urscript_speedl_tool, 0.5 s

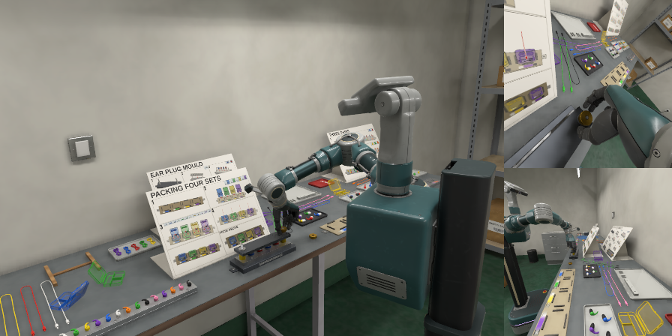R 87 586 1234, -1 100 0, 54 0 84, 37, tips 15 20 124, 24 73 125, 7 73 126, -10 41 63, -22 40 58. Base. Camera 668, -1 27 96, 100 5 0

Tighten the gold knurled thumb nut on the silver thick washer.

speedl(in_tool([0.002, 0.001, 0.003, 0.00, 0.00, -1.90]), a=5)
rq_move(155)
set_thumb([0.000, 0.000, 0.000])
set_index([0.000, 0.000, 0.000])
set_middle([0.000, 0.000, 0.000])
set_ring([0.000, 0.000, 0.005])
set_little([0.001, -0.002, 0.002])
set_base([0.000, 0.000, 0.000])
